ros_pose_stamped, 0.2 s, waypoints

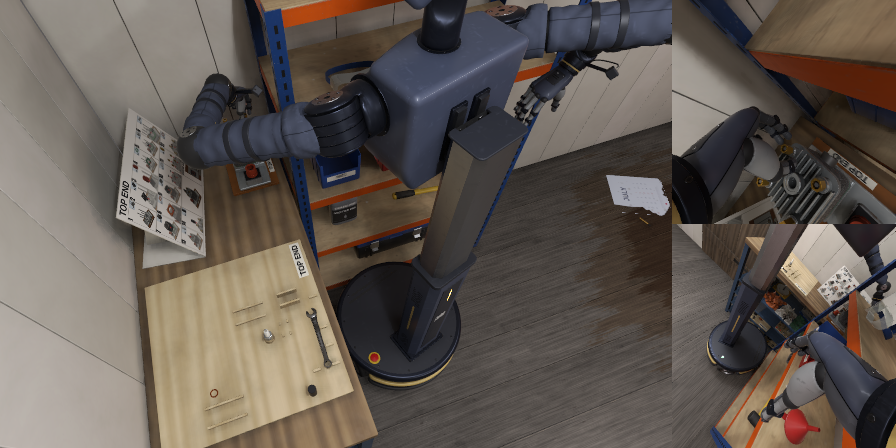R 18 -467 242, 0 0 -100, 13 99 0, 96, tips 15 -12 123, 21 106 124, 4 106 125, -13 107 122, -28 104 102. L 624 207 185, 0 1 -100, -78 63 1, 29, tips 15 -25 124, 24 -69 126, 6 -69 126, -10 -40 64, -22 -40 58. Base. Camera -430 560 1135, 47 -30 -83, -59 -81 -4
right_pose: {position: {x: 0.0178, y: -0.4671, z: 0.2420}, orientation: {x: -0.066, y: -0.998, z: -0.002, w: 0.001}}
right_gripper: {position: 0.0960}
right_thumb: {thumb_x: 0.0150, thumb_y: -0.0120, thumb_z: 0.1231}
right_index: {index_x: 0.0211, index_y: 0.1057, index_z: 0.1242}
right_middle: {middle_x: 0.0040, middle_y: 0.1062, middle_z: 0.1253}
right_ring: {ring_x: -0.0125, ring_y: 0.1067, ring_z: 0.1216}
right_little: {little_x: -0.0281, little_y: 0.1044, little_z: 0.1022}
left_pose: {position: {x: 0.6241, y: 0.2071, z: 0.1854}, orientation: {x: -0.429, y: 0.903, z: 0.005, w: 0.002}}
left_gripper: {position: 0.0293}
left_thumb: {thumb_x: 0.0148, thumb_y: -0.0245, thumb_z: 0.1243}
left_index: {index_x: 0.0242, index_y: -0.0686, index_z: 0.1258}
left_middle: {middle_x: 0.0058, middle_y: -0.0689, middle_z: 0.1256}
left_ring: {ring_x: -0.0099, ring_y: -0.0405, ring_z: 0.0643}
left_little: {little_x: -0.0218, little_y: -0.0396, little_z: 0.0583}
base: {forward: 0.0000, left: 0.0000, turn_left: 0.000}

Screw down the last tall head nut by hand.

right_pose: {position: {x: 0.0178, y: -0.4667, z: 0.2421}, orientation: {x: -0.066, y: -0.998, z: -0.002, w: 0.001}}
right_thumb: {thumb_x: 0.0149, thumb_y: -0.0119, thumb_z: 0.1231}
right_index: {index_x: 0.0211, index_y: 0.1056, index_z: 0.1243}
right_middle: {middle_x: 0.0039, middle_y: 0.1062, middle_z: 0.1253}
left_pose: {position: {x: 0.6234, y: 0.2063, z: 0.1853}, orientation: {x: -0.569, y: 0.822, z: 0.005, w: 0.001}}
left_gripper: {position: 0.0298}
left_thumb: {thumb_x: 0.0147, thumb_y: -0.0246, thumb_z: 0.1243}
left_index: {index_x: 0.0242, index_y: -0.0686, index_z: 0.1257}
left_middle: {middle_x: 0.0058, middle_y: -0.0690, middle_z: 0.1256}
left_ring: {ring_x: -0.0099, ring_y: -0.0405, ring_z: 0.0656}
left_little: {little_x: -0.0208, little_y: -0.0396, little_z: 0.0593}
base: {forward: 0.0000, left: 0.0001, turn_left: 0.000}
